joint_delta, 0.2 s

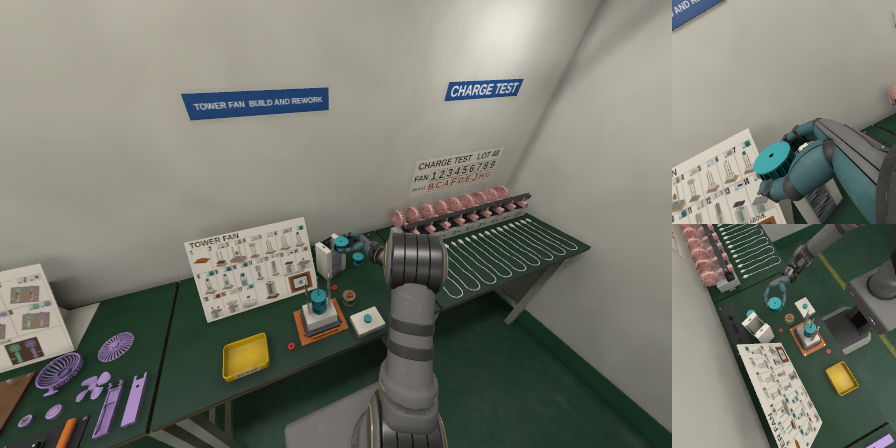R joints 25 31 -10 112 112 65 -62, 554 -101 252, 46 85 -28, 88 -47 0, 45, tips 13 10 105, 19 67 105, 5 68 105. Torso joints 569. Base. Camera 21 127 776, 75 -29 -60, -36 -93 0

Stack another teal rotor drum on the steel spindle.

R491430500552386561530485t501512499i500494499m501494499 B500500500
